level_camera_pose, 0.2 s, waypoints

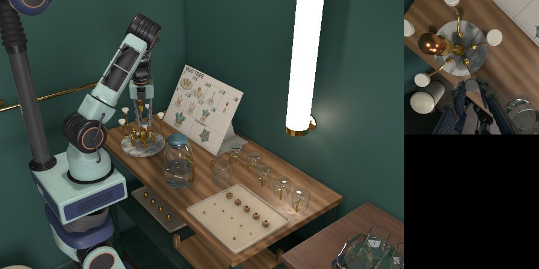R -259 921 1689, -1 100 3, 100 1 6, 28. Base. Camera 1894, -1 51 86, 100 2 0
R435730672499600503600501506028 B500500500

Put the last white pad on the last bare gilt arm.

R435732672499600502600501506018
